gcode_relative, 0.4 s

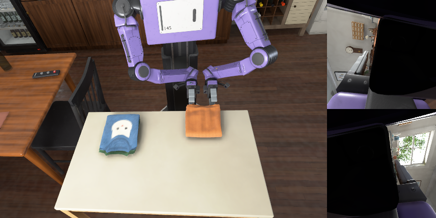R 305 34 22, 99 -9 -13, 13 -1 99, 74. L 313 146 22, 99 -8 -14, -13 1 -99, 74. Base. Camera 1061 -52 894, -65 -6 -76, 2 100 -9

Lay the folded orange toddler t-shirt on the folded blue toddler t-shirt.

T1 G91 G1 X6.8 Y-1.0 Z2.8
T2 G91 G1 X7.8 Y-0.8 Z2.2
